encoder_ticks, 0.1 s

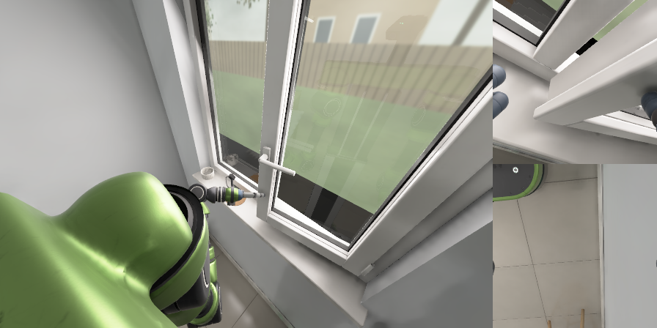R joints 0 -1 76 0 -115 0, 364 -221 803, 0 0 -100, 100 0 0, 126, tips 0 -75 146, 12 74 147, -12 74 147. L joints 56 -1 128 90 -99 83, 464 400 1238, 83 -15 -54, 17 -86 49, 107, tips 0 63 145, 12 -61 146, -12 -61 146. Torso joints 784. Head 45 38. Camera 94 61 1803, 56 56 -61, 70 -71 0
2048,2038,2914,2048,737,2048,126,0,-75,146,12,74,147,-12,74,147,2680,2039,3499,3068,916,2992,107,0,63,145,12,-61,146,-12,-61,146,784,2557,2478

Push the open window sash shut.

2048,2040,2912,2048,738,2048,126,0,-75,146,12,74,147,-12,74,147,2636,2077,3455,3041,952,2988,106,0,62,146,12,-61,147,-12,-61,147,784,2557,2478
